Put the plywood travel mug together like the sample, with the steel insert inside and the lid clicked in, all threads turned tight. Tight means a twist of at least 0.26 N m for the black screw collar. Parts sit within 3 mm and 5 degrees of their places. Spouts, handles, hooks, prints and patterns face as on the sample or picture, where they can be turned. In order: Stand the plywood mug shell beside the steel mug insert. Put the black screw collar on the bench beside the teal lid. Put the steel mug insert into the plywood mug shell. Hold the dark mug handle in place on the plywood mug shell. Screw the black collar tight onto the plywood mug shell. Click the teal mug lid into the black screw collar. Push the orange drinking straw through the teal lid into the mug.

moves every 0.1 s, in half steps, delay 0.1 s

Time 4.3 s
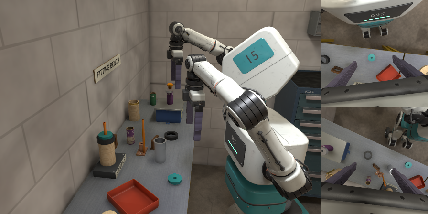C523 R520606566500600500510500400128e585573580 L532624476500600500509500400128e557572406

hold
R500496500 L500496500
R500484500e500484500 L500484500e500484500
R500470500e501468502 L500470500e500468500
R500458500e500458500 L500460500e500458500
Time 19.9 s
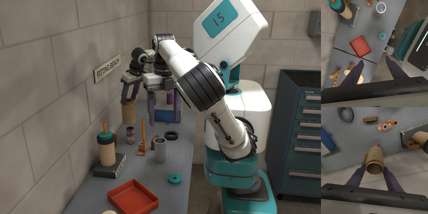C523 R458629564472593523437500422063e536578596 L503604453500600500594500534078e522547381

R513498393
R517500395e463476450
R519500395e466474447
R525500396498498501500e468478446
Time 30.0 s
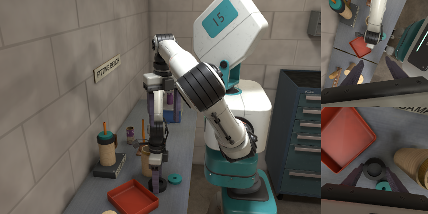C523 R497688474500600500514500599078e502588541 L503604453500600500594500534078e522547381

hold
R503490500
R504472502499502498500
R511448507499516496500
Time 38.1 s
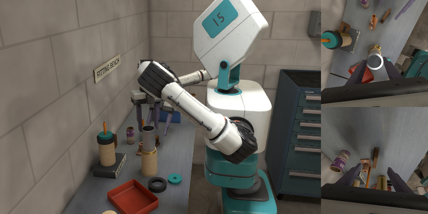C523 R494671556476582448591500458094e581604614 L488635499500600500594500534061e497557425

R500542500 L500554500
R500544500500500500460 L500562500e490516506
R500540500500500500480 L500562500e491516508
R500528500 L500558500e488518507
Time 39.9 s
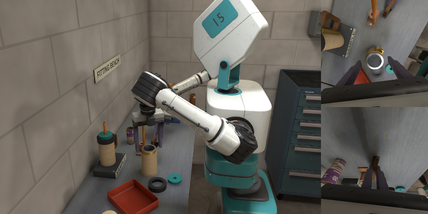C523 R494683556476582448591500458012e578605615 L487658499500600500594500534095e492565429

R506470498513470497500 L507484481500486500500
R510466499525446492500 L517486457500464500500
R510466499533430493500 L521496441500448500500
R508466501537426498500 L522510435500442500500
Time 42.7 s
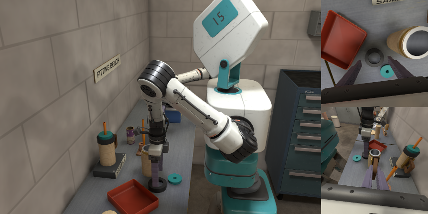C523 R496648531479557420403500525012e578603615 L497678474500600500517500599095e498555422

R500500500
R499500496
R497500487
R495500475
R491500458502500499500
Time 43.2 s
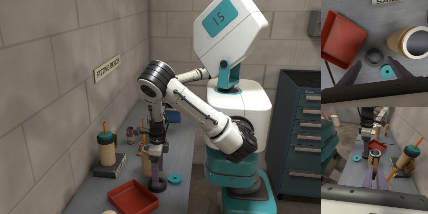C523 R495648530479557421403500525012e577603615 L497678474500600500517500599095e498556422

R488500445e458480496
R487502443
R487504451
R492506465
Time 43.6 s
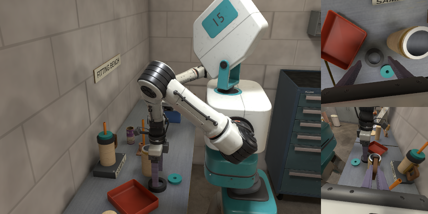C523 R493649519480558421403500525012e569599614 L497678474500600500517500599095e498556422

R496504480
hold
hold
hold
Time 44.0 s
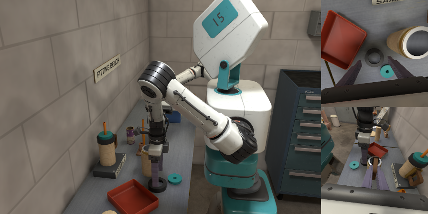C523 R492649514480558421403500525012e564598613 L497678474500600500517500599095e498556422

R498502501500502500500
R498504501
R500506500
R500508500
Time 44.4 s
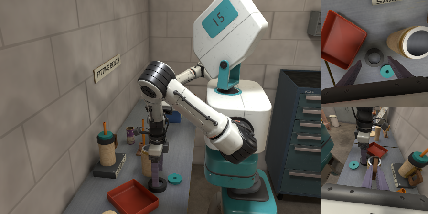C523 R492650514479558421403500525012e564598613 L497678474500600500517500599095e498556422

R500510500
R498510501
R500510500
R500510500
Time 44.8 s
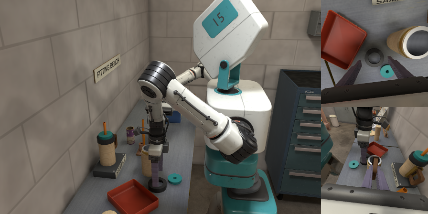C523 R492652514479557421403500525012e564599613 L497678474500600500517500599095e498556422

R498512501
R498514501
hold
hold
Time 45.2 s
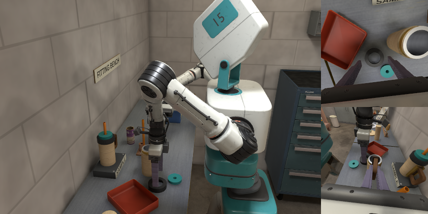C523 R492653514479557420403500525012e564599613 L497678474500600500517500599095e498556422

hold
R498516501 L498510501
R498530501 L498522501
R498546501 L497538500
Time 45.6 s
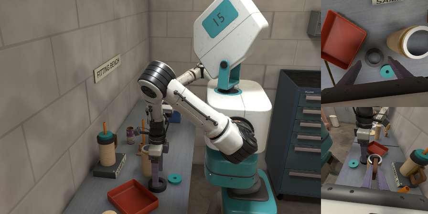C523 R492654514479557421403500525012e563600613 L497679474500600500517500599095e497556422

R500558500 L496546501e482528523
R500564500 L498538501e482530513
R498562501 L500522500e487524506
R498548501 L500510500e493510501
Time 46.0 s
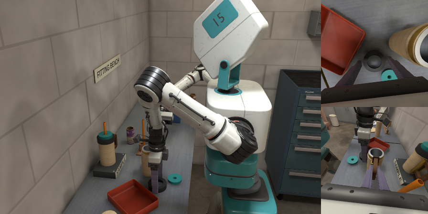C523 R492665514479557420403500525012e561603613 L497687474500600500517500599095e494562426

R500532503 Le497504500
R498518501
hold
hold
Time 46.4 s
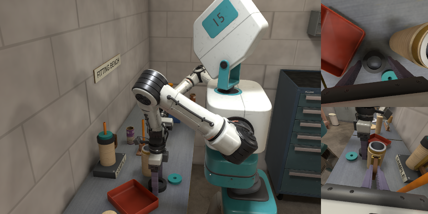C523 R492671514479557420403500525012e560605612 L497689474500600500517500599095e493563426

hold
R498506501
R498510501
R498514501
R498518501
R498500501500500500500
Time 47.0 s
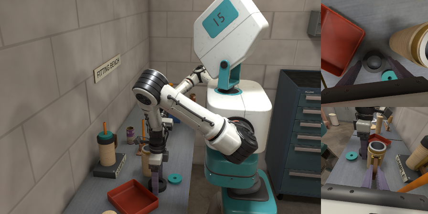C523 R492671514479556420403500525012e560605612 L497688474500600500517500599095e493563426

R500500500503500497500
R499500498504500499500
hold
R500502500
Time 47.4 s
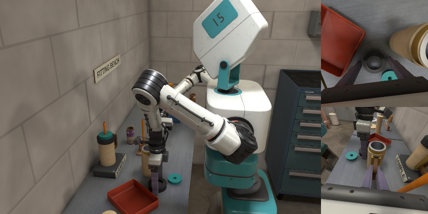C523 R492671514479557421403500525012e559605612 L497689474500600500517500599095e493563426

hold
L500500500500500500480
R500502500502500499500
hold
hold
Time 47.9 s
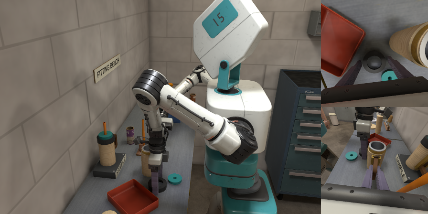C523 R492671514479557421403500525012e559605612 L497689474500600500517500599084e493563426

hold
L500488500500498500500
L500468500500494500496
L500440500500480500500
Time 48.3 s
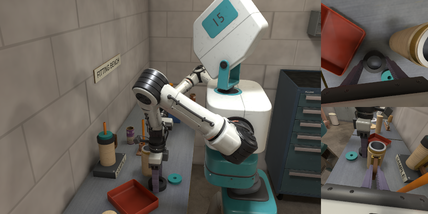C523 R492671514479557421403500525012e559605612 L497687474500600500516500599077e493562426

L500414500500462500500
L498400501500454500500
L500398500499452498500
L498398504500452497500
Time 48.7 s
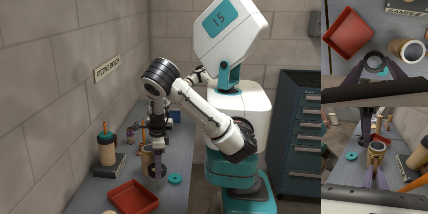C523 R492671514479557421403500525012e559605612 L497667474499600501487499599077e500553417

L496398511502452499500
L491420526499456498500
L485452544499462498500
L477480566500462500500
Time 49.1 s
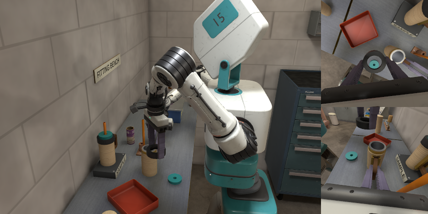C523 R492671514479557421403500525012e559605612 L496648478500600501454500589077e509545412

L470496585500456500500
L470512585500456500500
L474528571501462502500
L483530545501476502500
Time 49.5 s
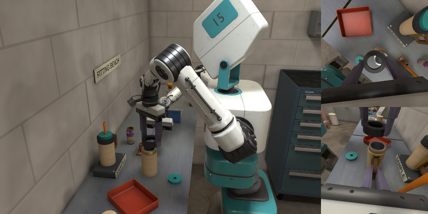C523 R492671514479557420403500525012e559605612 L490648495501600500428501570077e509546429

L493524519
L498514504501498502500
hold
hold
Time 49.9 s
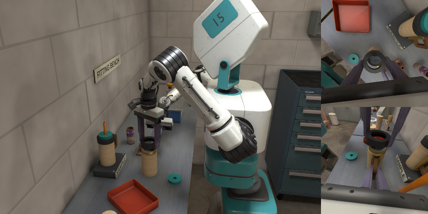C523 R492671514479557421403500525012e559605612 L488652499500600500423500564077e508549436

L499500498
L497504500503500503500
L498510501505500506500
L500510500506500508500
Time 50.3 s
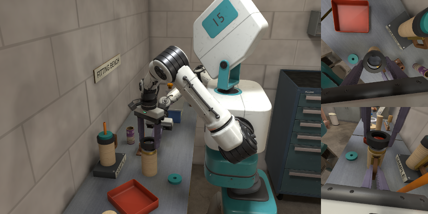C523 R492671514479557421403500525012e559605612 L488653499498600502423497564077e508548436

L500510500508502509500
L500510500508500509500
L500510500506500508500
L502510499
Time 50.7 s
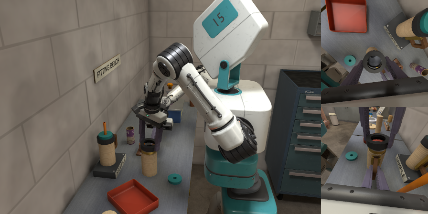C523 R492671514479557421403500525012e559605612 L488655499491599507424489563077e511546435

L500510500
L497506503
L495504504497500497500
L497504503494500492500
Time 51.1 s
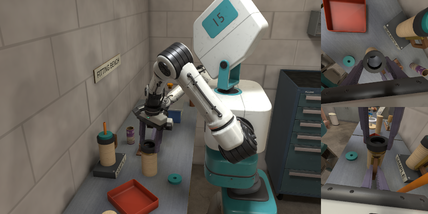C523 R492671514479557421403500525012e559605612 L488657499491599508424488564077e511546436

L498504501490500488500
L500504500491500489500
L502506499494500492500
L502508499
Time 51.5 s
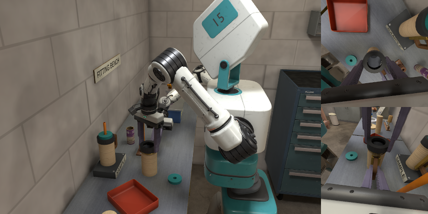C523 R492671514479557421403500525012e559605612 L488658500499600501423498564077e507550438

L500510500
L500510500
R500500500500500500500 L500500500
hold
hold
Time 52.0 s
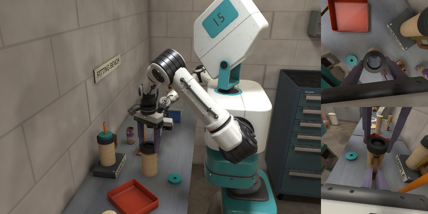C523 R492671514479557421403500525012e560605612 L488658499500600500423500564077e506551438

hold
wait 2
L501502502500530500500
L501504502500562500500
L500504500502586499500
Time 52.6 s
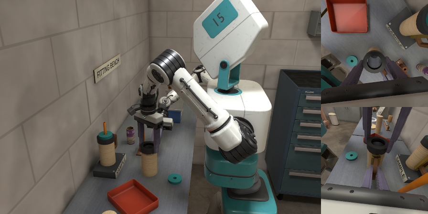C523 R492671514479557421403500525012e560605612 L488658500500600500429500571077e505552438

L500504500502602499500
L500504500500610500500
L502504499500610500500
L500504500502610499500
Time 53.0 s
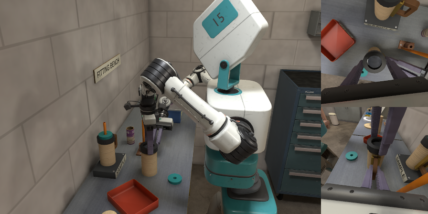C523 R492671514479557421403500525012e560605612 L488659499500600500495500600077e498558433

L500504500502610499500
L500504500500610500500e478530487
L500504500500610500500
L500504500500610500500
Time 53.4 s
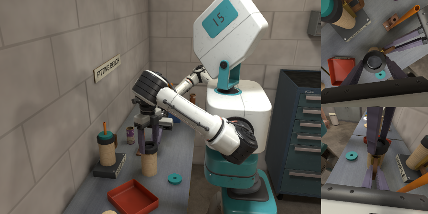C523 R492671514479557421403500525012e560605612 L488659499500600500570500571077e492565429

L500504500500610500500
L500504500500610500500e485526494
L500504500500610500500
L500504500500610500500
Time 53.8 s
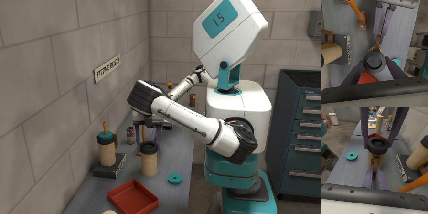C523 R492671514479557421403500525012e560605612 L487659499500600499600500496077e488571427

L500504500500610500500
L500504500500610500500e490524498
L500504500500610500500
L500504500500610500500
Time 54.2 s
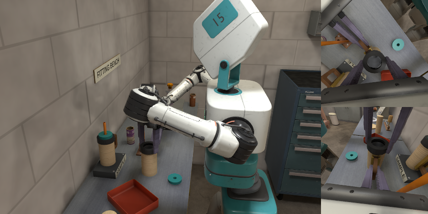C523 R492671514479557421403500525012e560605612 L487659499500600500564500423077e486577426

L498504501500610500500
L500504500500610500500e493518501
L501504502500610500500
L501504502500610500500
